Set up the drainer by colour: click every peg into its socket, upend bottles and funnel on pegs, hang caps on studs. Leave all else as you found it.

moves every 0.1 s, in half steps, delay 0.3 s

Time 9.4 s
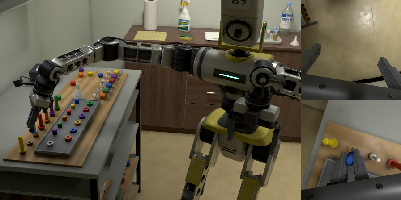C526 R396662522461591483460500592012e459612589 L571640458500600500583500444110e641601446

R591500541
R581502537500502500500
R565504529
R543512519
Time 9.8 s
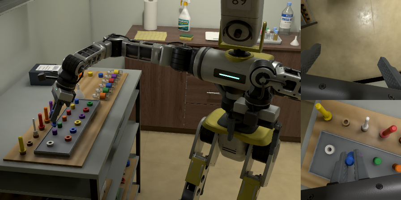C526 R414661531461591484462500592012e463614605 L571640458500600500583500444110e641601446

R522522510
R509520504
R502510500500500498500
hold
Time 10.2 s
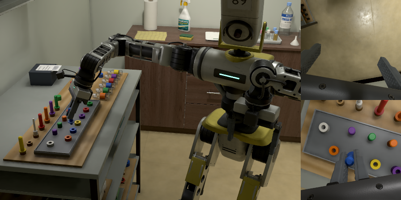C526 R427662537460590484462500593012e467617615 L571640458500600500583500444110e641601446

hold
hold
R500510500
R500520502
R498522501
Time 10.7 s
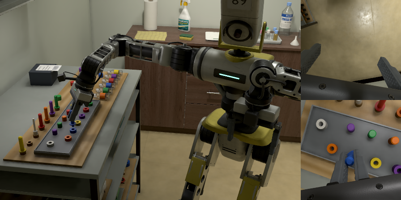C526 R427664537461591484462500593012e467618615 L571640458500600500583500444110e641601446

R498518500
R498520500
R498524500
R498526500500500500500
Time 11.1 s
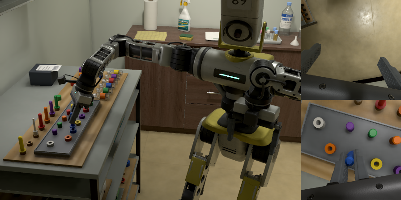C526 R427667537461591484462500593012e467618615 L571640458500600500583500444110e641601446

R498530500
R496526499
hold
hold
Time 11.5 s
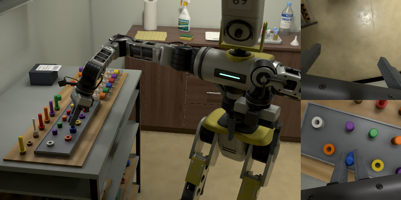C526 R427669537460590484463500593012e467618615 L572640458499600500583501444110e641601446

R498516500
R500510500
R500504500
R502500500
R502498500
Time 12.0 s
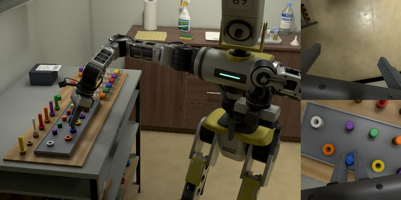C526 R427670537460590484463500593012e467618615 L572640458499600500583501444110e641601446

hold
hold
R502498500500500498510
hold
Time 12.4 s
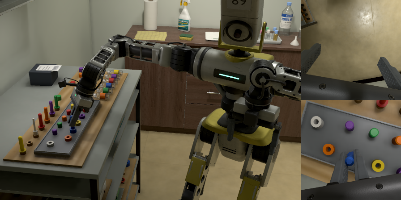C526 R427670537460590484463500593012e467618616 L571640458500600500583500444110e641601446

hold
hold
hold
hold
R500484500
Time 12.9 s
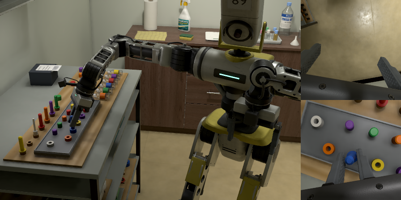C526 R427670537461591484463500593022e467618616 L571640458499600500583500444110e641601446

R498464500
R498442501
R493428502
R478436507500504500500
R460456513500506500503
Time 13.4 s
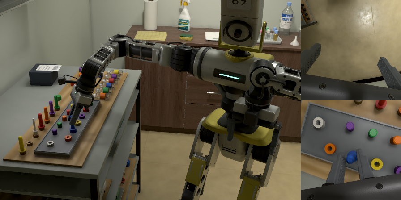C526 R427666537461591484463500593022e467618615 L571640458500600500583500444110e641601446

R437486521502510500500
R419510525500512500500
R413524528500512502500
R415528528500512502500e492490483 Le502500500
